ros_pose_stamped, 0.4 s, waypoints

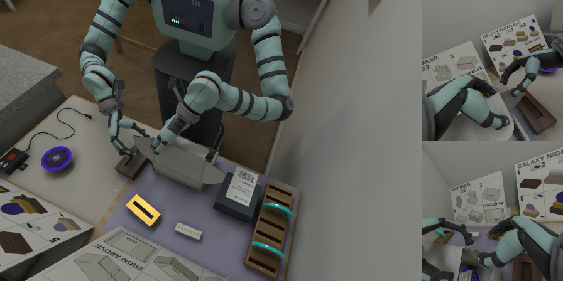R 548 58 174, -6 88 -48, 98 -3 -18, 44, tips 13 12 104, 18 68 106, 3 68 105. L 520 107 183, -1 -43 -90, -100 3 0, 46, tips 13 -8 105, 18 -66 105, 4 -66 105. Base. Camera 792 312 704, -54 -11 -84, -36 93 10
right_pose: {position: {x: 0.5483, y: 0.0577, z: 0.1741}, orientation: {x: -0.650, y: -0.563, z: -0.307, w: 0.408}}
right_gripper: {position: 0.0439}
right_thumb: {thumb_x: 0.0133, thumb_y: 0.0116, thumb_z: 0.1044}
right_index: {index_x: 0.0178, index_y: 0.0677, index_z: 0.1056}
right_middle: {middle_x: 0.0034, middle_y: 0.0684, middle_z: 0.1052}
left_pose: {position: {x: 0.5196, y: 0.1072, z: 0.1826}, orientation: {x: 0.681, y: -0.699, z: 0.152, w: 0.157}}
left_gripper: {position: 0.0460}
left_thumb: {thumb_x: 0.0127, thumb_y: -0.0076, thumb_z: 0.1046}
left_index: {index_x: 0.0177, index_y: -0.0660, index_z: 0.1051}
left_middle: {middle_x: 0.0038, middle_y: -0.0663, middle_z: 0.1051}
base: {forward: 0.0000, left: 0.0000, turn_left: 0.000}

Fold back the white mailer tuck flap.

right_pose: {position: {x: 0.5472, y: 0.0450, z: 0.1714}, orientation: {x: -0.699, y: -0.586, z: -0.239, w: 0.333}}
right_gripper: {position: 0.0000}
right_thumb: {thumb_x: 0.0157, thumb_y: 0.0469, thumb_z: 0.0929}
right_index: {index_x: 0.0168, index_y: 0.0443, index_z: 0.0996}
right_middle: {middle_x: 0.0034, middle_y: 0.0547, middle_z: 0.1022}
left_pose: {position: {x: 0.5269, y: 0.1070, z: 0.1700}, orientation: {x: 0.681, y: -0.699, z: 0.153, w: 0.156}}
left_gripper: {position: 0.0356}
left_thumb: {thumb_x: 0.0131, thumb_y: -0.0154, thumb_z: 0.1045}
left_index: {index_x: 0.0179, index_y: -0.0615, index_z: 0.1052}
left_middle: {middle_x: 0.0038, middle_y: -0.0653, middle_z: 0.1051}
base: {forward: 0.0000, left: 0.0001, turn_left: 0.000}
